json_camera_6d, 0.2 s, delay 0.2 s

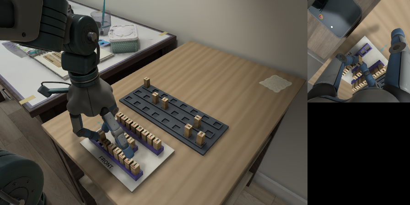R -140 74 570, 3 76 64, 68 -49 55, 11, tips 0 -14 157, 114 0 146, 0 16 157, -114 0 146. Base. Camera 499, -3 -76 -65
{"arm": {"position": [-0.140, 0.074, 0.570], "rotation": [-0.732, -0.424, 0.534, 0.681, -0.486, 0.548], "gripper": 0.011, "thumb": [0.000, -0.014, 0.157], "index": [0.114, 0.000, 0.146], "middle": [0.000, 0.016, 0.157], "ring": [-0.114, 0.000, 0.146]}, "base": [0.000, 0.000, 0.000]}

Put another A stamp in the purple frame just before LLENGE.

{"arm": {"position": [-0.140, 0.083, 0.577], "rotation": [-0.732, -0.424, 0.534, 0.681, -0.486, 0.547], "gripper": 0.000, "thumb": [0.000, -0.006, 0.154], "index": [0.115, 0.000, 0.146], "middle": [0.000, 0.001, 0.149], "ring": [-0.115, 0.000, 0.145]}, "base": [0.000, 0.000, 0.000]}
